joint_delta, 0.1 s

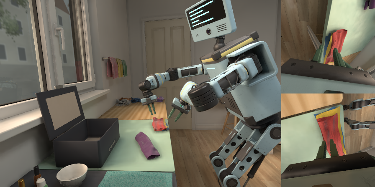R joints 110 11 -99 61 105 -84 -41, 550 -47 78, -26 10 -96, -97 0 26, 13. L joints 92 39 -93 134 32 -82 4, 418 88 78, 50 -19 -84, 86 -1 51, 33. Torso joints 409. Base. Camera 479 1142 389, 13 -98 -14, -99 -12 -5

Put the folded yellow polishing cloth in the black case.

R502503494532481523528500 L475494452518354485531503 T501 B500500500
